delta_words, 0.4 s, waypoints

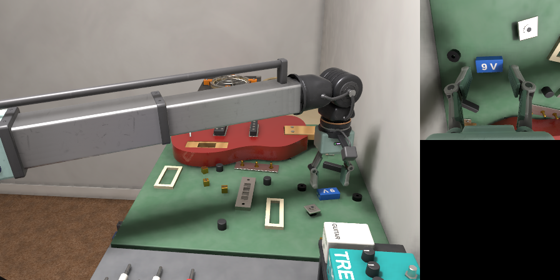R 255 479 739, 0 100 -1, -100 0 -7, 59. Base. Camera 526, -2 44 90, 100 5 0

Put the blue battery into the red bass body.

R right 1 down 20 away 1 tipaway 0
